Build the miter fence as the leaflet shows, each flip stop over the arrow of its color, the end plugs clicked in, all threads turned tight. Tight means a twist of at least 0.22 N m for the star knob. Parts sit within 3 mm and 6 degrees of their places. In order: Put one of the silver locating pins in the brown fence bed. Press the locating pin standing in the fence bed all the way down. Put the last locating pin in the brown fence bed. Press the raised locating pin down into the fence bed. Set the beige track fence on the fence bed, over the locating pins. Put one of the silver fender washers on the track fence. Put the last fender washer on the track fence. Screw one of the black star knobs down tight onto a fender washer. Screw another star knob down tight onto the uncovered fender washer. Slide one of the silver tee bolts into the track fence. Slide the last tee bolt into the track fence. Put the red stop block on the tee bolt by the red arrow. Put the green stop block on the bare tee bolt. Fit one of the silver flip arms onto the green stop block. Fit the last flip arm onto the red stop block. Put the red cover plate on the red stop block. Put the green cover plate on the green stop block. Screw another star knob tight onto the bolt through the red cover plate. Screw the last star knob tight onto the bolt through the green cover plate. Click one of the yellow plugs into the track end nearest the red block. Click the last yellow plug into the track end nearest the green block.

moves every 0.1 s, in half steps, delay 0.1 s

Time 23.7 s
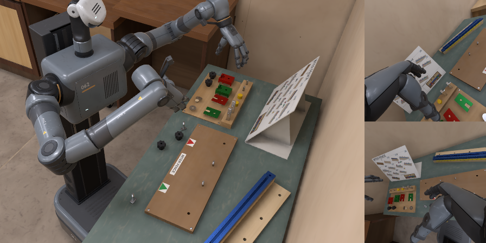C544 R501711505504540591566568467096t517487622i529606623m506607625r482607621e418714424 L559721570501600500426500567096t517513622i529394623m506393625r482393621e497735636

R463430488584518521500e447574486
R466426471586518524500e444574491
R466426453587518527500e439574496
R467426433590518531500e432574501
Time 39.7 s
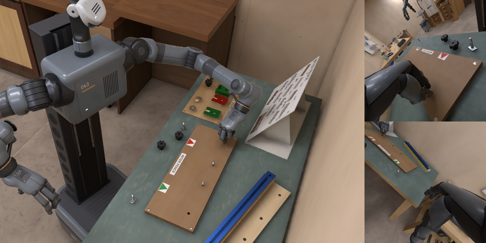C544 R401747411500600499595500470096t517487622i529606623m506607625r482607621e314732471 L560785518500600494566504575003t517466623i524448624m506444624r486457557e522746602

Lt500508500i501486500m500489500r500501504
Lt500508500i501484500m500487500r500501505
Lt500506500i501488501m500491500r500501505
Lr500501505
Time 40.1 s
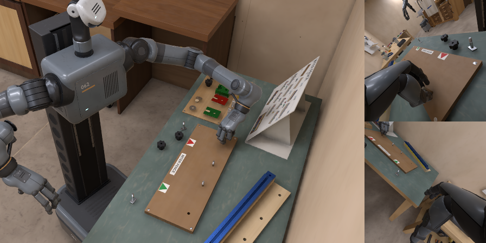C544 R401747411500600499595500470096t517487622i529606623m506607625r482607621e314732471 L560785518500600495566504575023t517473623i525434624m506433624r487458560e522746602

Lr500501505
Li500501500r500501504
hold
hold
hold
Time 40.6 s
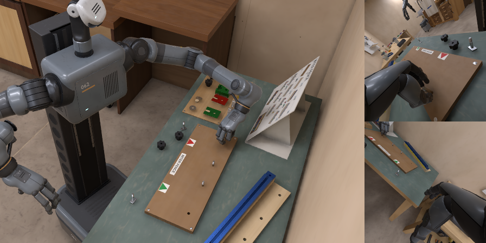C544 R401747411500600499595500470096t517487622i529606623m506607625r482607621e314732471 L560785518500600495566504575026t517474623i525433625m506432624r487460566e522746602

hold
L500492500
L500478500
L500470500
L499468502
L500474500
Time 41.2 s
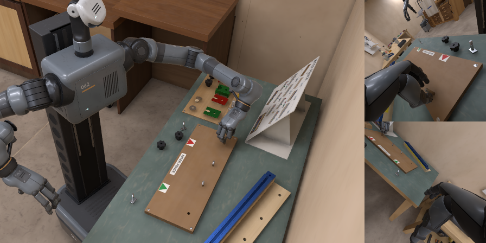C544 R401747411500600499595500470096t517487622i529606623m506607625r482607621e314732471 L560781518500600495566504575026t517474623i525433625m506432624r487460566e523745602

hold
L502498501
hold
hold
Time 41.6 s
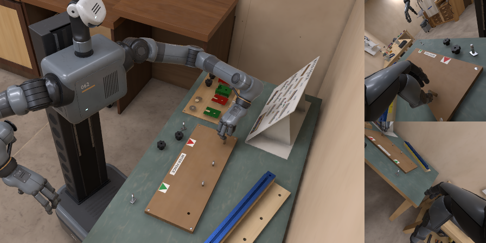C544 R401747411500600499595500470096t517487622i529606623m506607625r482607621e314732471 L560778518500600494566504575026t517474623i525433625m506432624r487460566e523744602

hold
Lt504498500i500495501m500500501
Lt528485498i502478501m500489503r500501507
Lt547466486i505448491m500458503r500492533
Lt547449469i506440479m500430488r497451552
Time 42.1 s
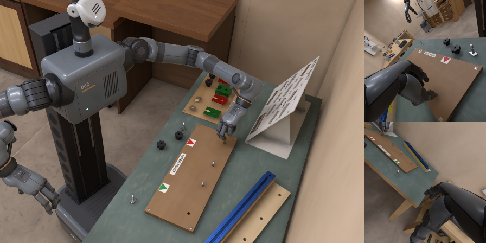C544 R401747411500600499595500470096t517487622i529606623m506607625r482607621e314732471 L561778518500600494566504575029t533468624i527420626m506426626r487461570e523744602

Lt522441457i505452475m500432477r492407532
Lt495451462i503473480m500459478r492408502
hold
Lt492491494i500502502m500498498
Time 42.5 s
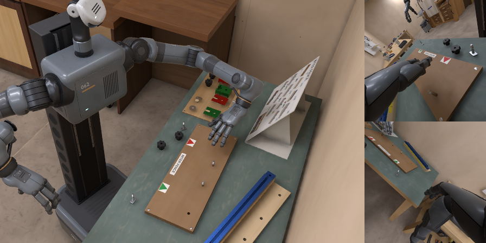C544 R401747411500600499595500470096t517487622i529606623m506607625r482607621e314732471 L561778518500600494566504575030t567404578i533362601m506353608r480370610e523744602

Lt498504506i495544519m500519512r501505503
Lt498517516i492586503m500574516r505553518
Lt488526522i493587466m500603480r508594493
Lt477530520i496554448m500584446r507589454
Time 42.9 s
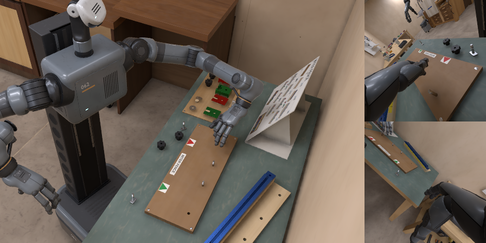C544 R401747411500600499595500470096t517487622i529606623m506607625r482607621e314732471 L561778518500600494566504575000t560408585i526425615m506398626r482392618e523744602

Lt481521512i499517462m500539446r503551444
Lt487512505
Lt494503499i500500496
Lt498503501i500500498m500499495r500500494
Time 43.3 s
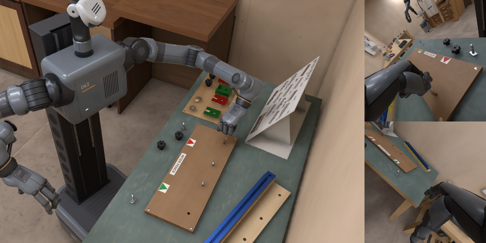C544 R401747411500600499595500470096t517487622i529606623m506607625r482607621e314732471 L561778518500600494566504575000t540433601i525459568m506461569r487464565e523744602

L502508505503500499500i500500498r500499495
L505524516507500499500t499502501i500499498
L507536522509500500500t499501501r500499498
L506538519506500501500t499500500i500499498
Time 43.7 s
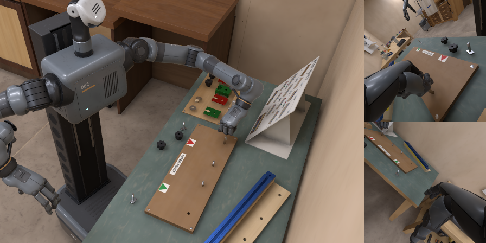C544 R401747411500600499595500470096t517487622i529606623m506607625r482607621e314732471 L561781520500600498566501575000t539436602i525458566m506460565r487463560e523744602

L503534511504500500500t499500500
L500528504t498499500i500501499
L499522502i500501499
L502520501
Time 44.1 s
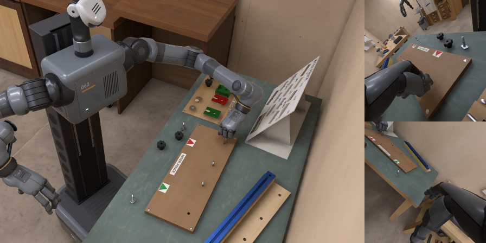C544 R401747411500600499595500470096t517487622i529606623m506607625r482607621e314732471 L562788523500600501566499575000t538436602i525457565m506460565r487463559e522746602

L503528504
L503536506
L505544507
L505550507
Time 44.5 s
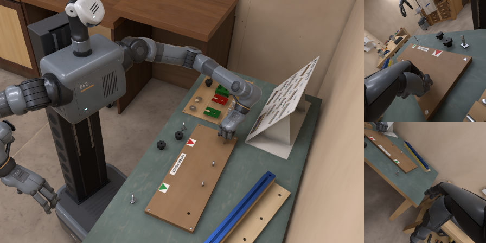C544 R400747411500600499595499470096t517487622i529606623m506607625r482607621e314732471 L562789523501600499566500575000t537436603i525457565m506460564r487463559e522747602

L505546507t500500499m500499501
Li500500499
hold
hold
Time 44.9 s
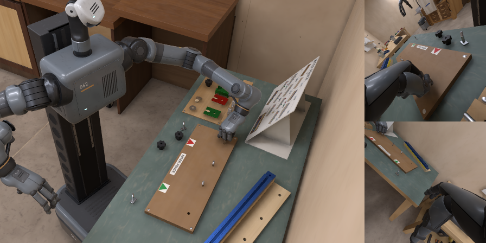C544 R400747411500600499595499470096t517487622i529606623m506607625r482607621e314732471 L562791523501600498566501575000t538437602i525457565m506460564r487463559e521748602

L503518504
L501502503t499499500i500501499e504492500
L500478500m500499501e508482502
L500454500
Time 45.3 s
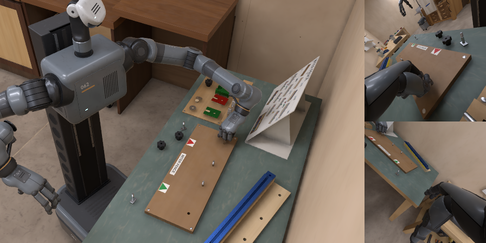C544 R401747411500600499595500470096t517487622i529606623m506607625r482607621e314733471 L562791523500600500566500575000t538437602i525458565m506459565r487463559e522747603

L498442499
L497448501m500501500
L499470502
hold
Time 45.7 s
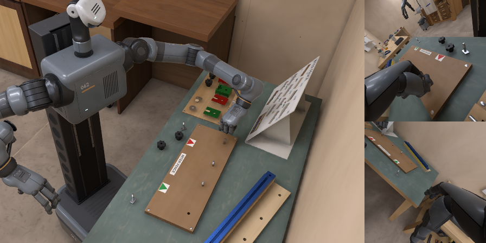C544 R400747411500600499595500470096t517487622i529606623m506607625r482607621e315733471 L562780523501600500566499575000t537437603i525458565m506459565r487463559e523743603

hold
hold
hold
L500496500
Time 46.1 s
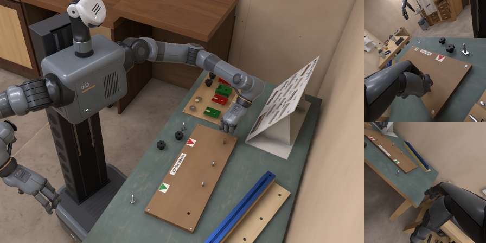C544 R401747411500600499595500470096t517487622i529606623m506607625r482607621e315733471 L562780523500600501566499575000t537437603i525458565m506460565r487463559e523743603

L500494500
hold
L500498500
hold
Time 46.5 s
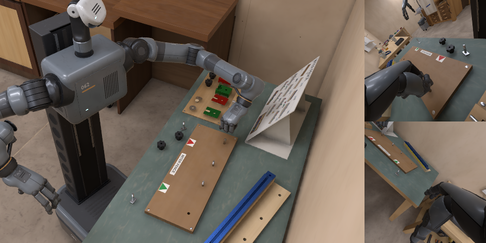C544 R401747411500600499595500470096t517487622i529606623m506607625r482607621e314733471 L562779523500600501566499575000t537437603i525458565m506460565r487463559e523742603

hold
Li500501500
Lt499504506i499505512m500501504
Lt496525518i499499539m500501521r500499501
Lt493550522i501469558m500473551r500499504
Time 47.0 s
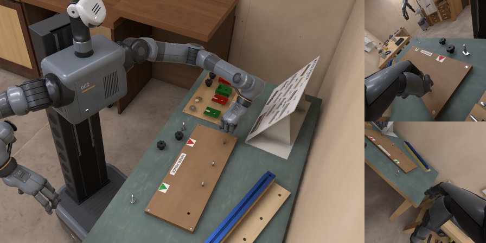C544 R401747411500600499595500470096t517487622i529606623m506607625r482607621e314733471 L562779523500600501566499575000t537440606i524461569m506461567r487463559e523742603

Lt483563513i504440551m500440554r500498506
Lt484550503i505439525m500440537r500498506
Lt486531496i504463501m500454510r500498504
Li502484496m500480499
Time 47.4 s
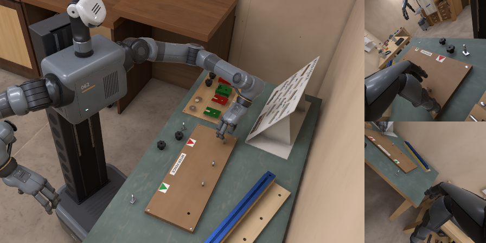C544 R401747411500600499595500470096t517487622i529606623m506607625r482607621e314733471 L562779523500600501566499575083t522505624i528405626m506407626r487461565e523742603

Li501492498m500491499
hold
Lt500495501i500502501m500502500
L503482504t500488501i499513501m500508500
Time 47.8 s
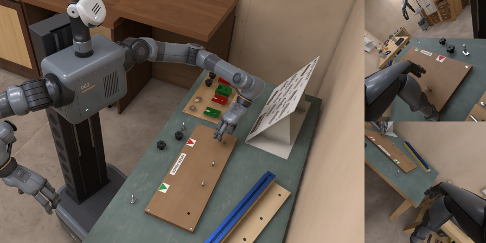C544 R401747411500600499595500470096t517487622i529606623m506607625r482607621e314733471 L562779523500600501566499575096t517512622i529393623m506393624r487460566e523742603

L504458509500498500500t500483501i499511501m500512500
L511442531500492500500t500486500i499511500m500512500
L518438557500484500500t500487500i499511500m500512500
L525450578500478500500t500486500i499513500m500512500
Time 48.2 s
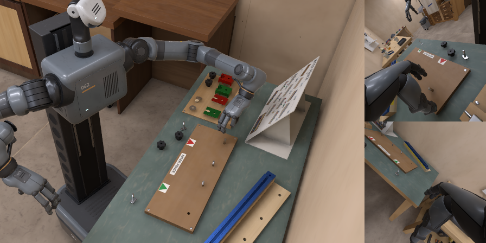C544 R401747411500600499595500470096t517487622i529606623m506607625r482607621e314733471 L564769527501600500563499578072t517495623i528407625m506406624r487460566e524739605

L529468592500476500500t500486500i499512500m500512500
L534486596502474501500t500488500i499512500m500512500e466468557
L534496596502472501500t500491500i499512500m500512500e464472553
L534498596500472500500t500493500i499511500m500512500e465482545
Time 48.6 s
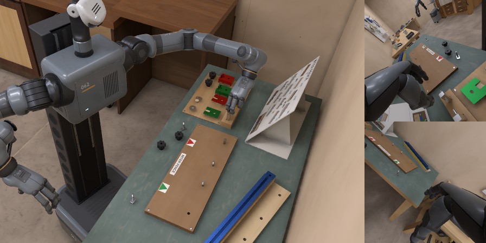C544 R401747411500600499595500470096t517487622i529606623m506607625r482607621e315733471 L570763547501600501547499588042t517480623i526423625m506421624r487460566e518732617

L533500598500474500500t500496499i500503499m500503499e466490539
L533500598500474500500t500503500i500501500m500501500
L533500598502472501500t500499500i500502500m500503500
L533502598502472501500t501483496i499511498m500510498r500500499
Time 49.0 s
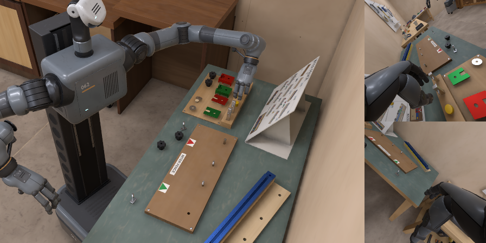C544 R401747411500600499595500470096t517487622i529606623m506607625r482607621e314733471 L577762568501600500528500596032t517477623i526429624m506427624r487460566e510729627

L533502598502474501500t500501500i500501500m500500501
L534504596502474501500t500499500i500501500m500501500r500500501
L533508593500474500500t499507502i500496501m500498501r500500501e486500511
L529524587501476498500e488500510
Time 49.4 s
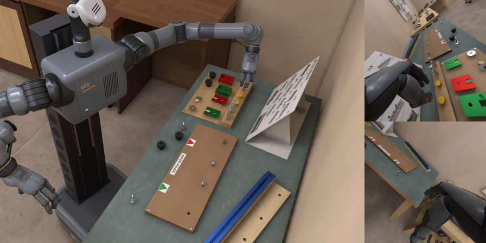C544 R401747411500600499595500470096t517487622i529606623m506607625r482607621e314733471 L584763589500600500508500600024t517473623i525433624m506431624r487460566e506731630

L527542579503478499500
L520554553502484501500
L510554523
L502536505501498498500
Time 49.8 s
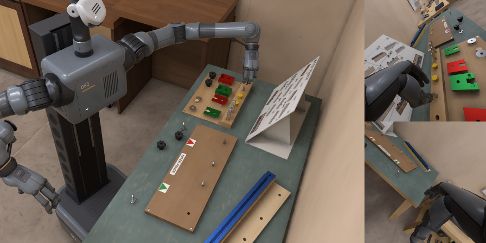C544 R401747411500600499595500470096t517487622i529606623m506607625r482607621e314732471 L589772604500600500494500600026t517474623i525432624m506432624r487460567e504732631

L500514500
hold
hold
hold
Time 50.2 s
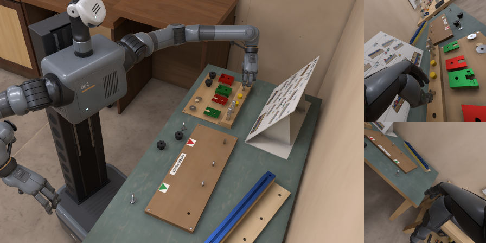C544 R401747411500600499595500470096t517487622i529606623m506607625r482607621e314732471 L590775604501600501494499600026t517474623i525432624m506432624r487460567e503734631

L499516497
L499530497
L499536497
L500534496500502500500
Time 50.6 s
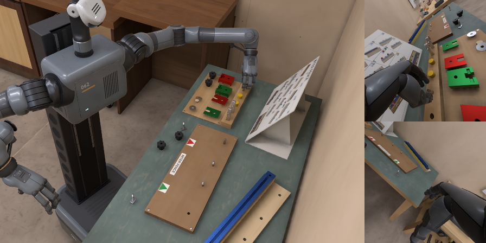C544 R401747411500600499595500470096t517487622i529606623m506607625r482607621e314732471 L589779604501600501494499600026t517474623i525432624m506432624r487460567e503736631

L499522497
hold
hold
hold
Lt500495500i500504500m500504500
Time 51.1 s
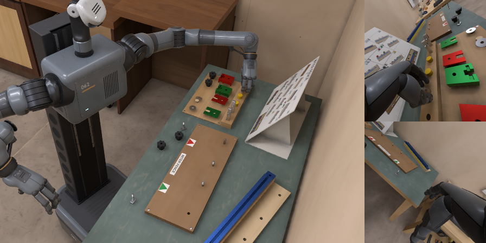C544 R401747411500600499595500470096t517487622i529606623m506607625r482607621e314732471 L589783604501600501494499600026t517474623i525432624m506432624r487460567e503738630

hold
Lt500495500i500504500m500505500
Lt500496500i500504500m500505500
Lt500496500i500504500m500505500
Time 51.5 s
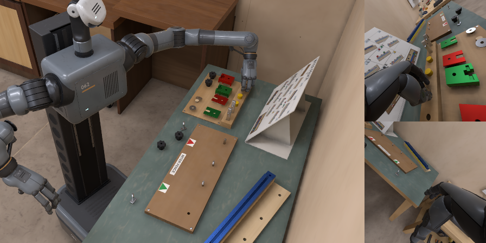C544 R401747411500600499595500470096t517487622i529606623m506607625r482607621e314732471 L589783604501600501494499600017t517469623i525436624m506436624r487460567e503738630

Lt500496500i500504500m500505500
Lt500496500i500504500m500505500
Lt500496500i500504500m500505500
Lt500496500i500505500m500505500
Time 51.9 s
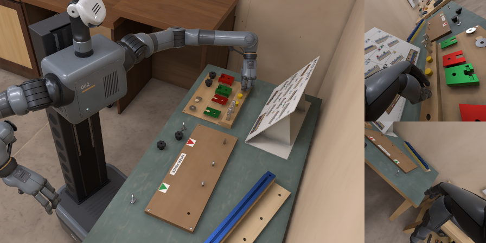C544 R401747411500600499595500470096t517487622i529606623m506607625r482607621e314732471 L589783604501600501494499600007t517465624i525441625m506442625r487460567e503738630

Lt500501500i500505500m500501500
Lt500501500i500505500
Lt500497499i500500499m500502499
Lt501492498i500501499m500504499r500500499
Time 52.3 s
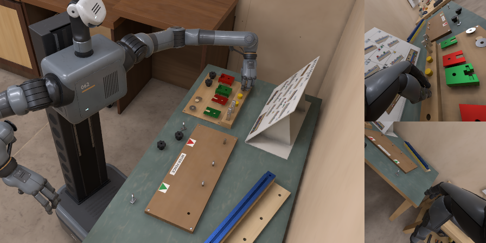C544 R401747411500600499595500470096t517487622i529606623m506607625r482607621e314732471 L589783604501600501494499600004t517465624i524446625m506444625r487460567e503738630

Lt501490497i500501499m500505498r500500497
L500486500i500502499
L502460501t500493498i500503499r500500497
L500432496r500500497e501468507
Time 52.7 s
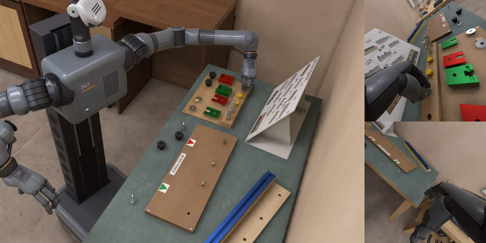C544 R401747411500600499595500470096t517487622i529606623m506607625r482607621e314732471 L589781604501600501494499600000t518462623i524446624m506444625r487460564e503737631

L497410485500498500500r500500497
L492408462502496501500
L487424437502494501500t500494498i500501499r500500497
L485444416500494500500
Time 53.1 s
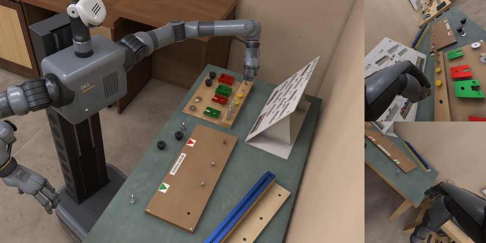C544 R401747411500600499595500470096t517487622i529606623m506607625r482607621e315733471 L588763597501600501493499600000t517462623i524447624m506444625r487460561e504731632

L484464404498492499500e502488501
L483478397499490502500i500502500m500505497r500499498
L480488395499490502500t500493498m500506497
L478494394498488499500t500492497i500503499
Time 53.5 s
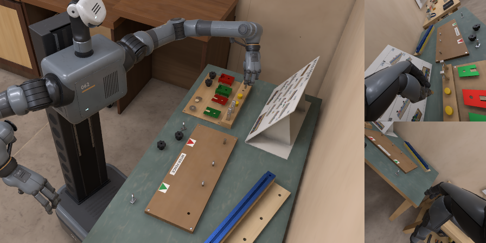C544 R401747411500600499595500470096t517487622i529606623m506607625r482607621e314732471 L585756576500600502486498599000t517462623i524446624m506444625r487459558e504728632

L478500394498486499500t500491497m500507497r500499499e510480494
L478502394498486499500
L475502395498486499500r500499499
L474500394498484499500
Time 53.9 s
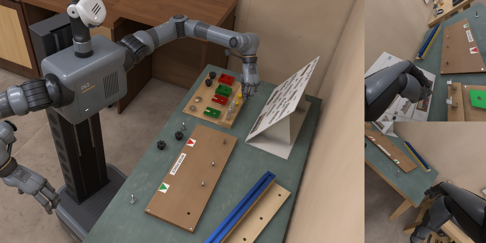C544 R401747411500600499595500470096t517487622i529606623m506607625r482607621e315733471 L580756553501600501477499597000t517461623i524447623m506445625r487458557e507723630

L472502393497484501500e521440477
L472502398498484499500
L472502407500484500500e525446465
L473500414498484499500e534508466
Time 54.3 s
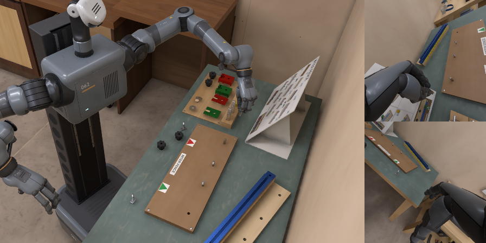C544 R401747411500600499595500470096t517487622i529606623m506607625r482607621e314732471 L573756530500600502465499594000t517461623i524447623m506445625r486458557e511711625

L472498407498482499500e542556463
L466500397498480499500
L460498394498480499500
L457498397499478497500
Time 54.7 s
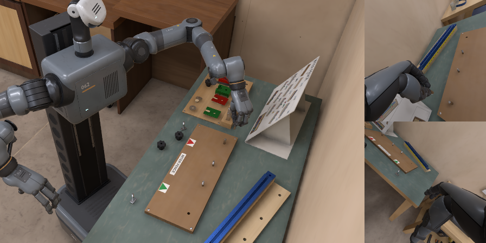C544 R401747411500600499595500470096t517487622i529606623m506607625r482607621e314733471 L567756510500600501452499588000t517461623i524447623m506445625r486458557e520718615

L454498397499476497500
L452496401498476499500
L451498403498474499500
L450500405498472499500
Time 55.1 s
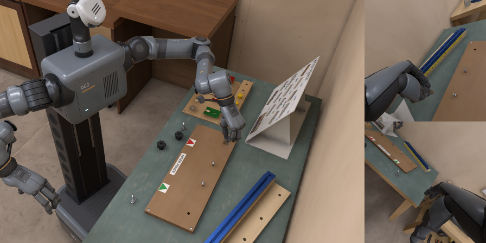C544 R401747411500600499595500470096t517487622i529606623m506607625r482607621e314733471 L557756488500600500437500577000t517461623i524447623m506445625r486458557e529730597

L449500404498472499500
L448498405500472500500
L444500408500472500500e501498386
L443502410499470497500e493490388
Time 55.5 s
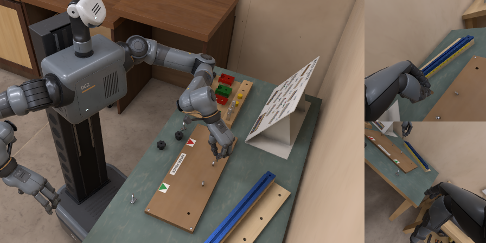C544 R401747411500600499595500470096t517487622i529606623m506607625r482607621e314733471 L545757467499600500422499562000t517461623i524447623m506445625r486458557e533735572

L443504410499468497500e480496386
L443510410498468499500e468496382
L443520410500468500500
L445532415500470500500t499492497m500508496
